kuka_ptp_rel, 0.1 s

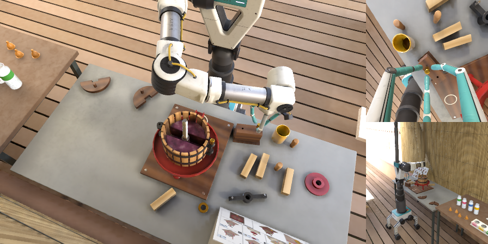R joints 88 -12 -101 94 -95 80 -13, 272 234 124, 0 0 -100, 50 -87 0, 28, tips 0 -20 200, 17 10 200, -18 10 199. Torso joints 345. Base. Camera 855 126 1091, -45 -18 -88, -33 94 -2

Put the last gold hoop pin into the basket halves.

GRIP(18.1)
